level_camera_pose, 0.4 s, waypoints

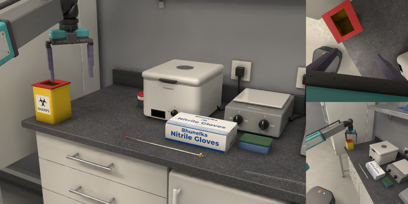R -293 320 1250, 0 100 0, 90 0 43, 128. Camera 510, 0 32 95, 100 0 0
R427580563500600500590500543128

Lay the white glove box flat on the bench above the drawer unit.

R451582554500600500584500555128
